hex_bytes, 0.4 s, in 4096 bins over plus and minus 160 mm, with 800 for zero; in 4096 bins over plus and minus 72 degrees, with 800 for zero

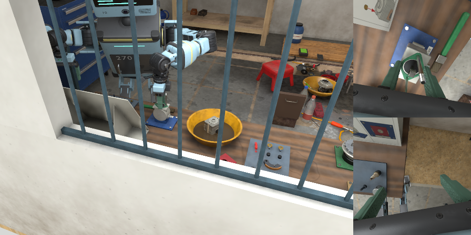R -551 679 1250, -1 100 1, -100 -1 0, 110. L -77 738 1102, -1 100 0, 16 0 99, 43. Base. Camera 846, -1 60 80, 100 1 0

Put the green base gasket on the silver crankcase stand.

800800800800800800000800802807800800800846800800800
